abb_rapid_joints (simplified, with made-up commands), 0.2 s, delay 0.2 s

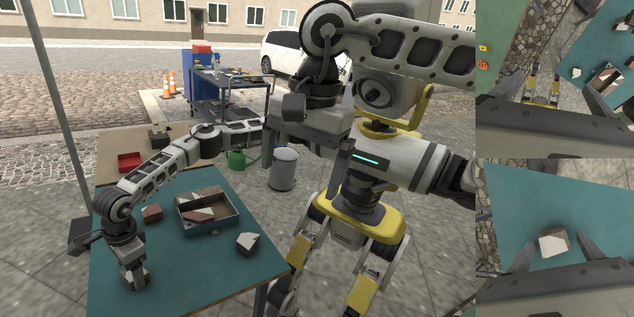R joints 87 31 -98 44 -85 81 13, 599 -314 43, 0 0 -100, 0 -100 0, 78. L joints 138 2 -106 67 139 -98 61, 403 -26 373, 0 0 -100, 0 -100 0, 110. Torso joints 355. Base. Camera 721 123 582, -66 -58 -48, -68 73 5
T_ROB_R: MoveAbsJ [87.1,30.7,-98.1,43.9,-85.1,81.5,12.8], v10, fine, tool0;
T_ROB_R: g_MoveTo 77.7;
T_ROB_L: MoveAbsJ [137.7,2.3,-106.1,66.9,138.6,-98.3,61.2], v10, fine, tool0;
T_ROB_L: g_MoveTo 110.0;
Set_torso [355.1];
Set_base [0.0,0.0,0.0];

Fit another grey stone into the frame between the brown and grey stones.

T_ROB_R: g_MoveTo 37.7;
Set_base [-0.1,0.0,0.0];
